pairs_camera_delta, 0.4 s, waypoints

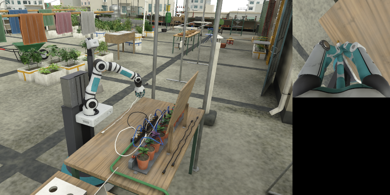R -58 -14 2311, 12 72 68, -40 66 -63, 5, tips 0 -7 138, 10 -5 145, 9 8 142, -9 8 142, -10 -4 144. Base. Camera 983, 3 -92 -40

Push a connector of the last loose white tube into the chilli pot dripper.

position x=+44 y=-75 z=-61 rotation rx=-6.4 ry=-10.1 rz=-21.6 grip=+26 thumb thumb_x=+0 thumb_y=+20 thumb_z=-17 index index_x=-42 index_y=+15 index_z=-51 middle middle_x=-26 middle_y=-31 middle_z=-42 ring ring_x=+26 ring_y=-31 ring_z=-43 little little_x=+42 little_y=+15 little_z=-49 | base forward=+0 left=+0 turn_left=+0.0
